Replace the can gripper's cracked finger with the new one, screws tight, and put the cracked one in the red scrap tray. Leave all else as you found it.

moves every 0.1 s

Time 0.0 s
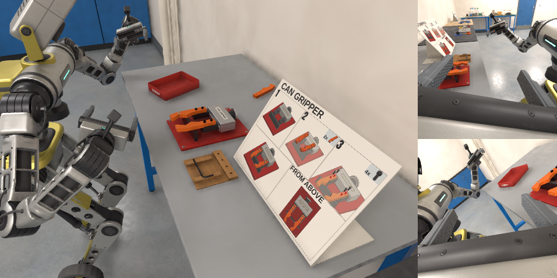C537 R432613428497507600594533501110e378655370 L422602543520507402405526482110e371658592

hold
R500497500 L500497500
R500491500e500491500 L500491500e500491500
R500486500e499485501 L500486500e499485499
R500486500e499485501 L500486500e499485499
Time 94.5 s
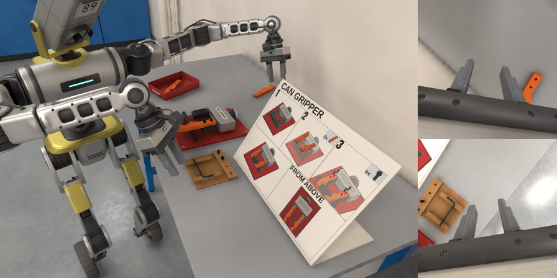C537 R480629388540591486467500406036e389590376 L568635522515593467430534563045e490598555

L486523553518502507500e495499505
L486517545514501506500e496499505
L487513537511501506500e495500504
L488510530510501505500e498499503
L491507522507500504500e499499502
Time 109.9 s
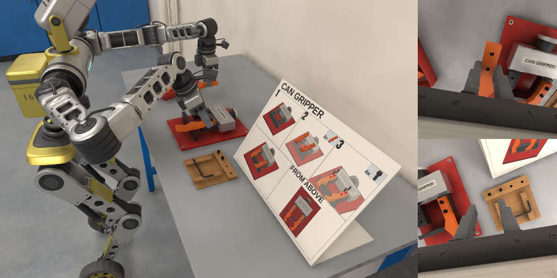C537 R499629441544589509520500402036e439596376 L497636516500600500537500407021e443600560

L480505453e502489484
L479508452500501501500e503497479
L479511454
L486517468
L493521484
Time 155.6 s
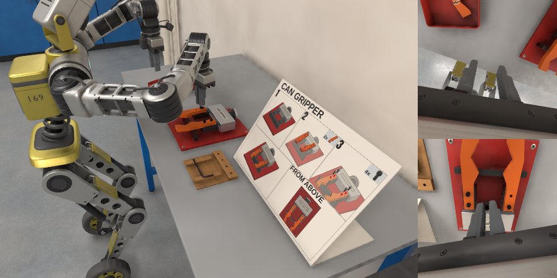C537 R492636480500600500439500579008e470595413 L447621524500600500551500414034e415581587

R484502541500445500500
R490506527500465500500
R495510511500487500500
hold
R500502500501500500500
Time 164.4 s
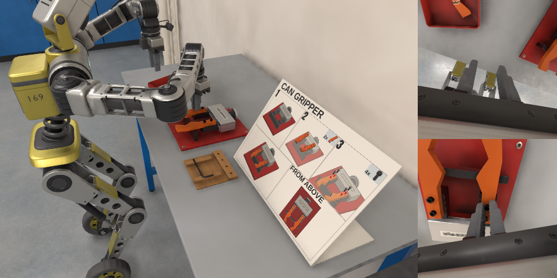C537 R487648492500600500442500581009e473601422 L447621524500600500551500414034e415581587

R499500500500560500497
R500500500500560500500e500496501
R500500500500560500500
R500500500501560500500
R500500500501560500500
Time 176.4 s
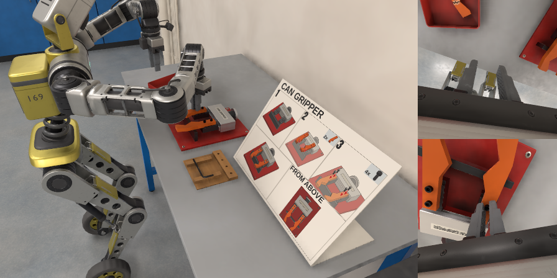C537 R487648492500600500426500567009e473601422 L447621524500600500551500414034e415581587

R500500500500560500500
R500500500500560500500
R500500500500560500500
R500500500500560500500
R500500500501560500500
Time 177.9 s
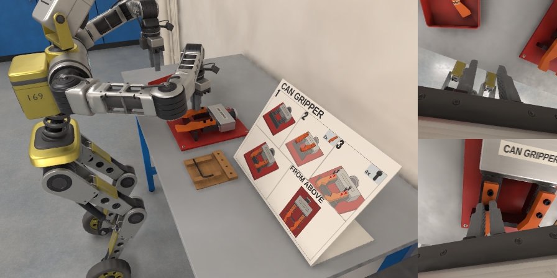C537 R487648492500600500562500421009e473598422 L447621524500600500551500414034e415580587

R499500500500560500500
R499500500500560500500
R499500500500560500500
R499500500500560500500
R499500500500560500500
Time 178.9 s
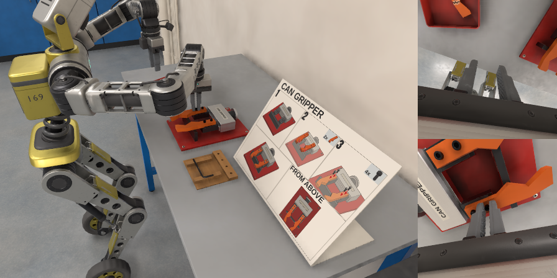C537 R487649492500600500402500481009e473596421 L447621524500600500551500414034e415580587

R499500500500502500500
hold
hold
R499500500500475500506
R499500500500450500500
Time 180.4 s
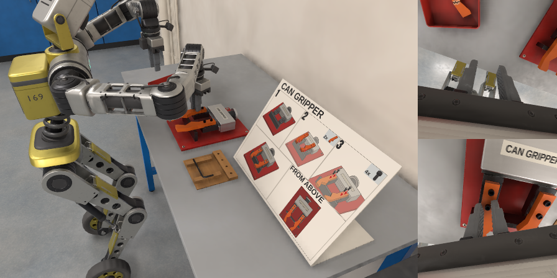C537 R487649492500600500579500439015e473599422 L447621524500600500551500414034e415580587

R500500500500440500500
R500500500500440500500e500498501
R500500500500440500500
R500499500500440500500
R500500500500440500500
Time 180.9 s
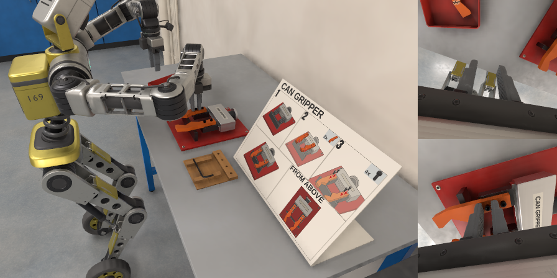C537 R487648492500600500590500543015e473599422 L447621524500600500551500414034e415581587

R500500500500440500500
R500500500500440500500
R500500500499440500500
R500500500499440500500
R500500500500440500500
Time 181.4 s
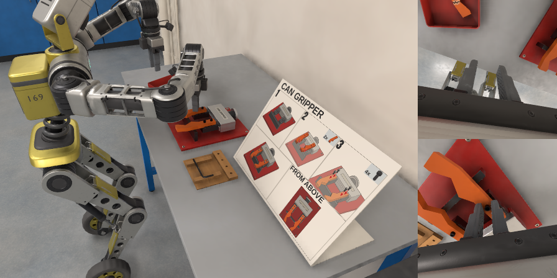C537 R487648492500600500502500600015e473601422 L447621524500600500551500414034e415581587

R500500500500440500500e500499500
R500501500500440500500
R500500500500440500500
R500500500500444500500
R500500500499464500500
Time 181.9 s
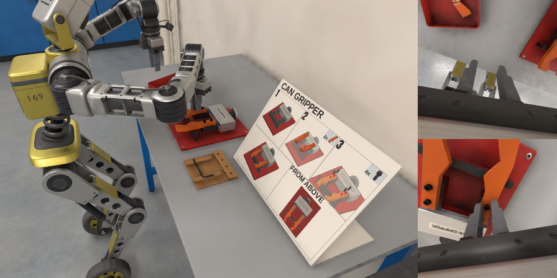C537 R487648492500600500412500548015e473601422 L447621524500600500551500414034e415580587

hold
R500500500500498500500
hold
hold
R500500500500525500485
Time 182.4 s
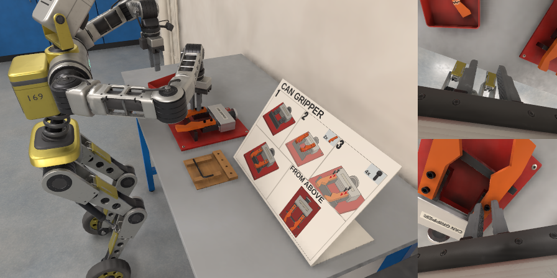C537 R487648492500600500407500537015e473601422 L447621524500600500551500414034e415580587

R500500500500549500500
R500500500500559500500e500497501
R500500500500560500500
R500500500500560500500
R500500500500560500500
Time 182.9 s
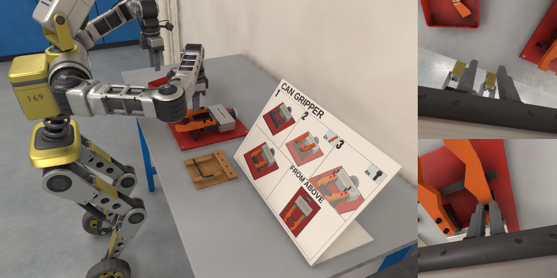C537 R487649492500600500482500598009e473601422 L447621524500600500551500414034e415581587

R500500500501560500500e500497500
R500500500501560500500
R500500500500560500500
R500500500500561500500
R500500500500561500500
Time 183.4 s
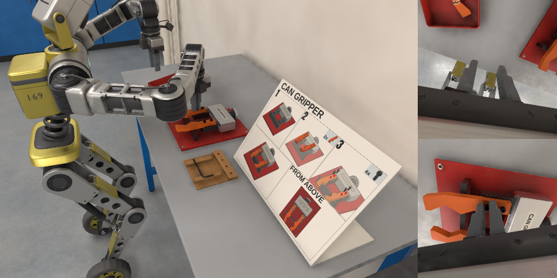C537 R487649492500600500580500560009e473600422 L447621524500600500551500414034e415580587

R500500500500560500500e500496501
R500500500500560500500
R500500500500560500500
R500500500500560500500
R499499500500560500500
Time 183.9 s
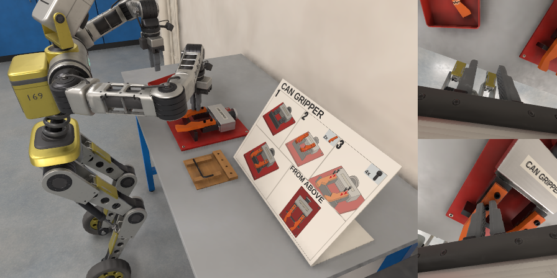C537 R487649492500600500594500465009e473599422 L447621524500600500551500414034e415580587

R499499500500560500500e499494499
R500499500500560500500
R500499500500561500500
R500500500500561500500
R500500500500561500500
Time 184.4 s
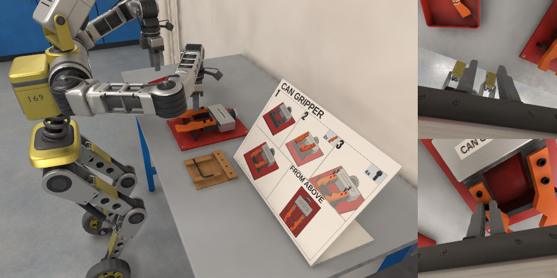C537 R487649492500600500500500400009e473597421 L447621524500600500551500414034e415581587

R500500500500561500500
R500500500500561500500
R500500500500561500500
R500500500500560500500
R500500500500556500500e500494502
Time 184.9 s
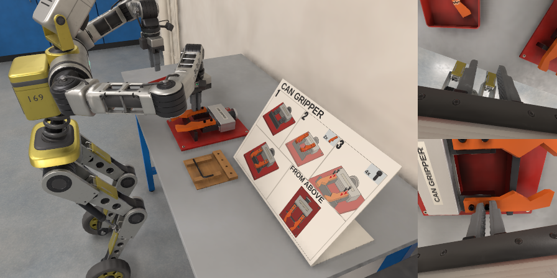C537 R487649492500600500410500455009e473597421 L447621524500600500551500414034e415581587

R500500500500536500500
R500500500500514500500
hold
hold
R500497499500500501514
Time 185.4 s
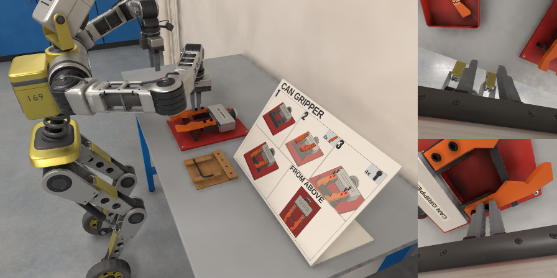C537 R487649492500600500401500486008e473596422 L447621524500600500551500414034e415581587

R500492499500500501507
R500483500
R499476500
R499473501
R500476500
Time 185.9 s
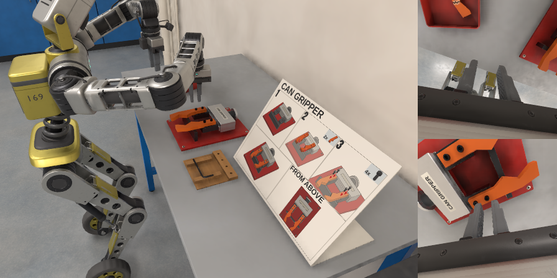C537 R487638492500600500401500486015e473592422 L447621524500600500551500414034e415580587

R500485500
hold
hold
hold
R500502483501499497503
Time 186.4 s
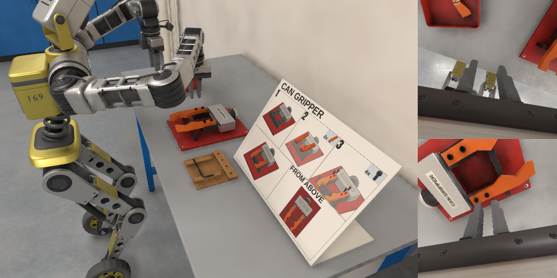C537 R487635492500600500401500485016e472590422 L447621524500600500551500414034e415580587

R501503465502497493500
R501504451503496491495
R500504446503496491500
R500505443503496490500
R500505442503495490500
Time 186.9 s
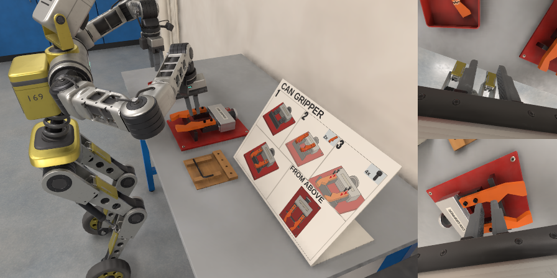C537 R487638465517598507404518479013e461595395 L447621524500600500551500414034e415581587

R500504442503495490500
R501504443503495490500
R500505443502496489500
R500508444502496489500
R501518449502496489500e432515472
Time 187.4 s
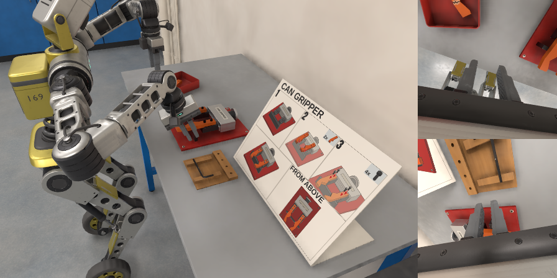C537 R487641434536592514412538472013e430603370 L447621524500600500551500414034e415581587

R501530456502496489500e437514482
R500533469501496490500e450509489
R500529481501497493500e466504494
R500518491500498496500
hold
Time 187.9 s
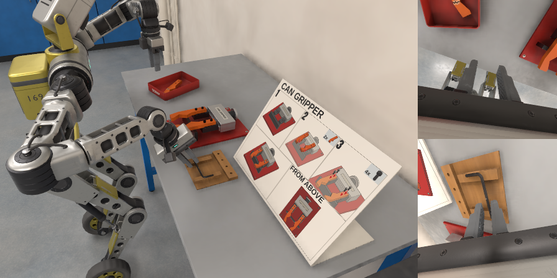C537 R487655422547586518420550468013e408607364 L447621524500600500551500414034e415580587

R500501500500500500500
hold
R501501500500501501503
R504507501
R507513502500500500496
R508514502
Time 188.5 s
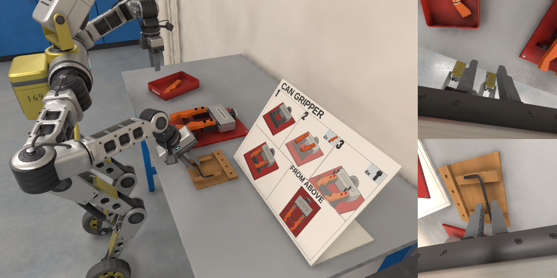C537 R488657423546587518419550469013e410606364 L447621524500600500551500414034e415581587

R506511502
R504508502
R503506502
R502503501
hold
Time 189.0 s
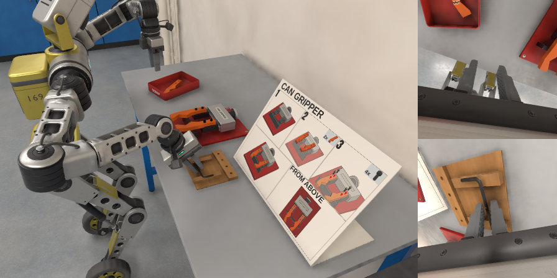C537 R491662424546587518419550469012e413606365 L447621524500600500551500414034e415580587

hold
R500500500501500500488
hold
R501500500500500500500
hold
R500501500
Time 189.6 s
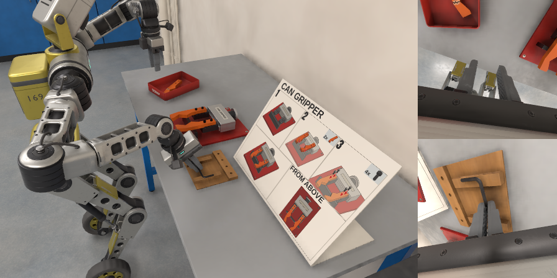C537 R491662424547587519419550469004e413606365 L447621524500600500551500414034e415581587

hold
hold
R500496500
R500490500
R500484501499498500500
R501481502498494499500
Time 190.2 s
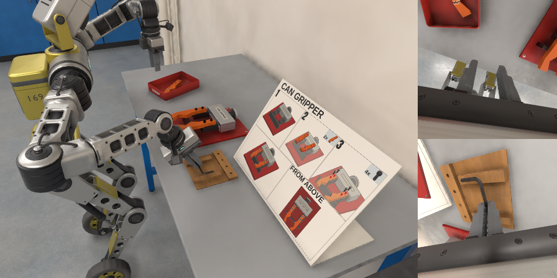C537 R491657424546587519420550467004e413606365 L447621524500600500551500414034e415581587

R502476506494479495500
R502471509490463491500e498504500
R502468511488455489500
R502468512487454487500
R502471515488455484500
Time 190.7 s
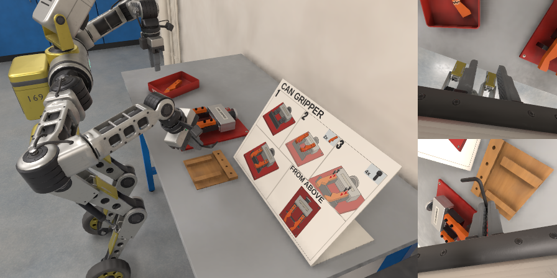C537 R492641429543584534472548417004e413607365 L447621524500600500551500414034e415581587

R503475518488455483500
R504480522488456481500
R505485527489456480500
R506491531490457478500
R507495533491458476500
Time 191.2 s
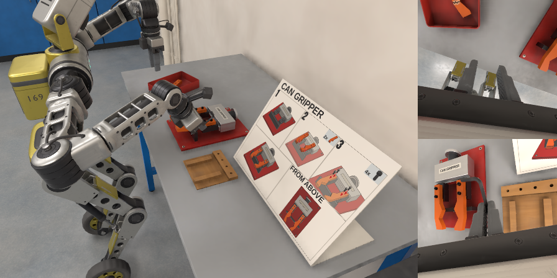C537 R495633443539577551556524421004e420605367 L447621524500600500551500414034e415581587

R506497535491459474500
R506498535491459473500
R506498536492460472500
R507498535493462470500
R507497535493463469500
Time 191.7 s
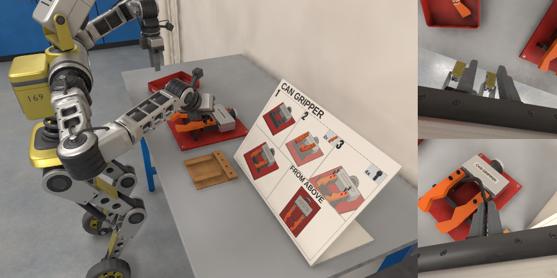C537 R498632462533567567594473480004e432603371 L447621524500600500551500414034e415581587

R506498534493464468500
R506499533494464466500e520496511
R506500532496465465500e519496512 Le499498501
R506503534496467463500
R506507534497469463500
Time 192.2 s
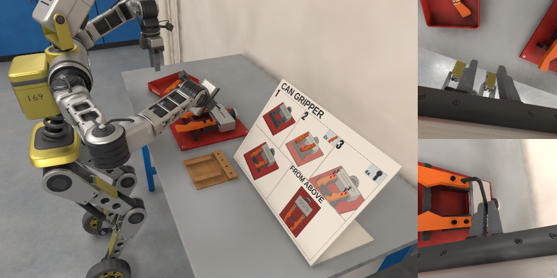C537 R501632480525555579553424537004e444602378 L447621524500600500551500414034e415580587

R505509531498472465500
R505510525498477470500
R504509517499487481500
R504508511500495493500
R503507507
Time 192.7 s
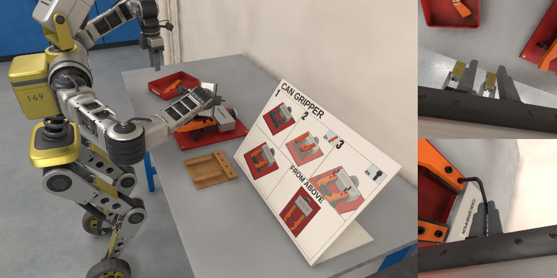C537 R504637491521549585512413547004e452605384 L447621524500600500551500414034e415580587

R503506506
hold
hold
hold
R501502501
R501504502
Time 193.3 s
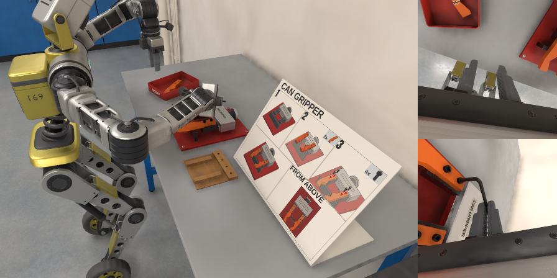C537 R505638492521549585512413547004e453605385 L447621524500600500551500414034e415580587

R501504502
R501503502
R501502502
R501501502
R501501500500501500500
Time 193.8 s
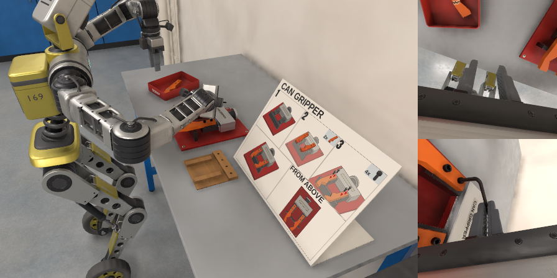C537 R505640493521549585512413547004e454606386 L447621524500600500551500414034e415580587

R500502499500503500500
R500502497500506500500
R500501496500508500500e496491496 Le500501500
R500501496499509500500
R499500496499508499500
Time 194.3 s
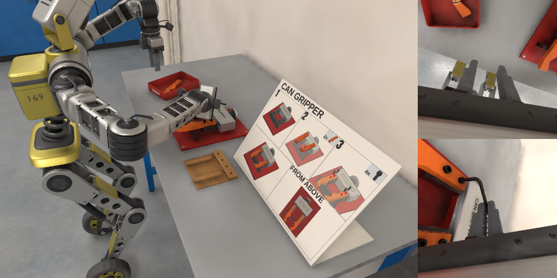C537 R505641492529549582517413546004e453603385 L447621524500600500551500414034e415580587

R500500497500505500500
hold
hold
R499501496500507500500
R497501493500512500500
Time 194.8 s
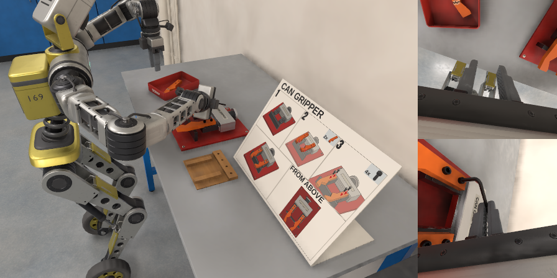C537 R505641491537549579520413544004e452602384 L447621524500600500551500414034e415580587

R496502491500515501500
R495502491500517502500
R494501490500519501500
R493501490500520501500
R492501490500520501500
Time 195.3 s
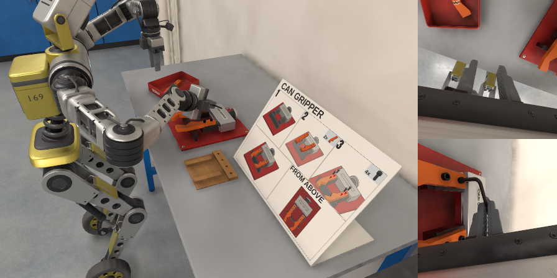C537 R503641487560548564532412535004e451606383 L447621524500600500551500414034e415580587

R491501491500519502500
R490501492500519502500
R489500492500520501500
R488500492500520501500
R487500493500520502500
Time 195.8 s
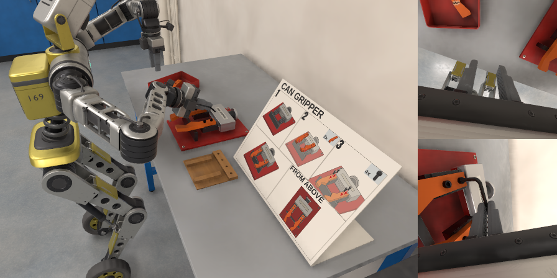C537 R500641484579547539542412521004e458609391 L447621524500600500551500414034e415580587

R487500494500520502500e522501530
R486500495500520501500
R486500496500517501500
R489500497501509502500
R491500498501503502500
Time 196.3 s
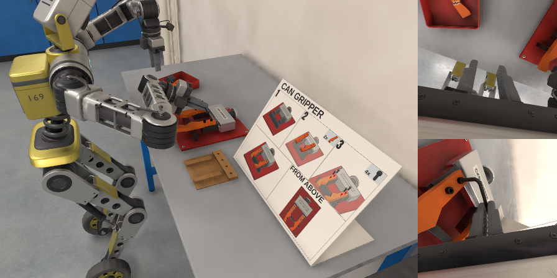C537 R497641483587547514547412508004e467611405 L447621524500600500551500414034e415580587

hold
hold
R498500500500495502500
R503499501499491502500
R503498501499493501500
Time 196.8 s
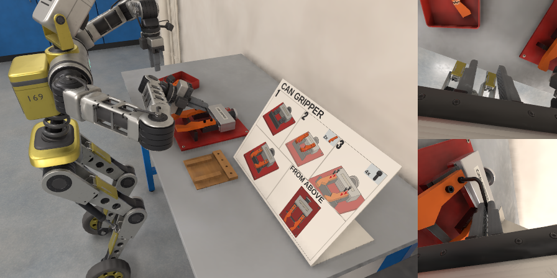C537 R497641483585549519547413511004e466610402 L447621524500600500551500414034e415580587

R501496501
R500494500
R501494500500497500500
R506495502499486500500
R511497504499474500500
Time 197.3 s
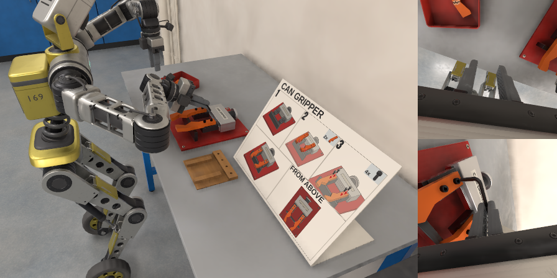C537 R499638484583549527546413517004e463608397 L447621524500600500551500414034e415580587

R513497505500468501500
R512497506500466501500
R509497507500469500500
R507498507501473500500e488490489 Le500500500
R506498507501476500500e496488496 Le500500500
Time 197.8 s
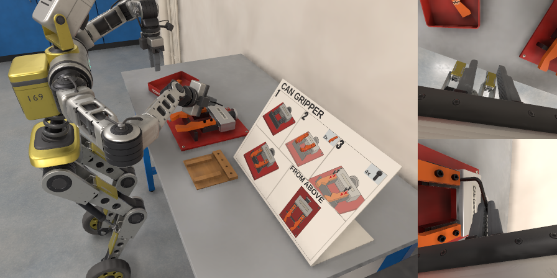C537 R504637487556550567531413539004e450604382 L447621524500600500551500414034e415580587

R505497506501479500500
R504498505500482500500
R504499505500484499500
R503499506500482499500e508508506
R502498508500479500500e511516511 Le500500500
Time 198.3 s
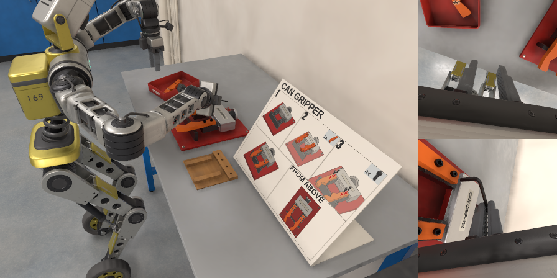C537 R507636489533549581517413546004e452602384 L447621524500600500551500414034e415580587

R500498509500476500500e515517516
R500498507500481500500e512512513
R499498504501491500500
R499499501
hold
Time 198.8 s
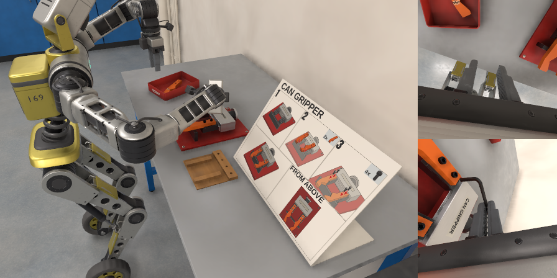C537 R507635493509548587504413548004e456608389 L447621524500600500551500414034e415580587

hold
B495500500
B484500500
B473500500
B473500500
